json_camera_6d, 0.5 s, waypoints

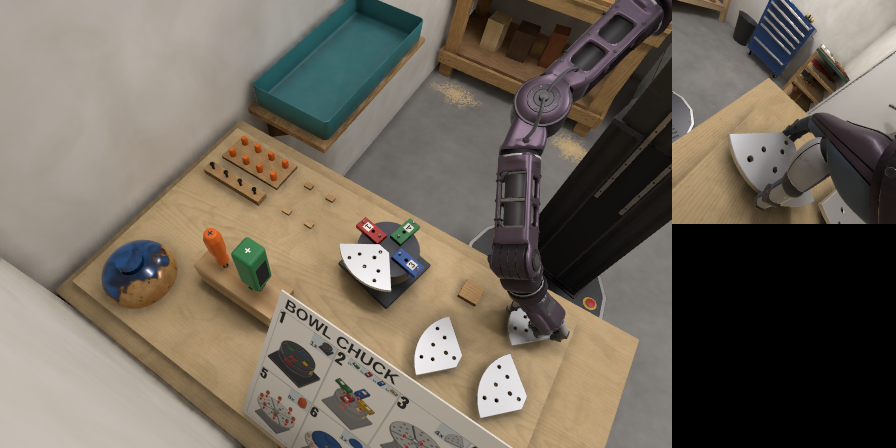R 383 188 847, 0 52 86, 82 49 -29, 77, tips 13 -5 105, 20 84 105, 6 84 105, -8 33 51, -18 33 46. Base. Camera 854, 2 -51 -86
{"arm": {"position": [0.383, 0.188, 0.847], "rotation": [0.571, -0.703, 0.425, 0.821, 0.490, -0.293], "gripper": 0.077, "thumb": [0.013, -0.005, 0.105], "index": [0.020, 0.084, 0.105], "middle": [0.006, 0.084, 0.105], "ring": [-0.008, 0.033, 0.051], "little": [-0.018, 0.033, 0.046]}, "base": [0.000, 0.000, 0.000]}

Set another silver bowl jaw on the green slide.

{"arm": {"position": [0.355, 0.127, 0.835], "rotation": [0.784, -0.528, 0.327, 0.621, 0.670, -0.407], "gripper": 0.062, "thumb": [0.013, 0.020, 0.106], "index": [0.019, 0.069, 0.107], "middle": [0.006, 0.072, 0.105], "ring": [-0.008, 0.033, 0.049], "little": [-0.018, 0.035, 0.043]}, "base": [0.000, 0.000, 0.000]}
